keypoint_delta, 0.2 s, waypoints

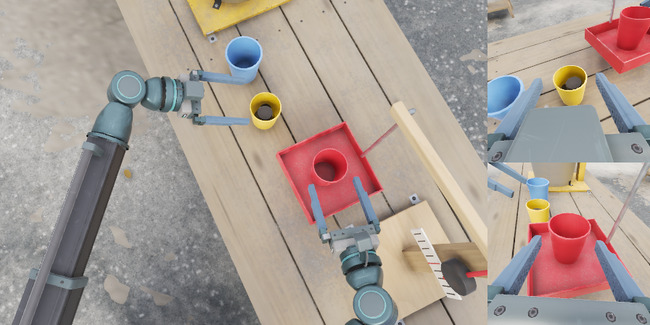R 180 796 132, -16 38 91, 99 0 17, 80. L -7 809 320, 90 43 9, 9 1 -100, 80. Camera 939, 0 97 22, 100 0 0

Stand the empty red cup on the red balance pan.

R506489470499478507499478507 L500500500500500500500500500
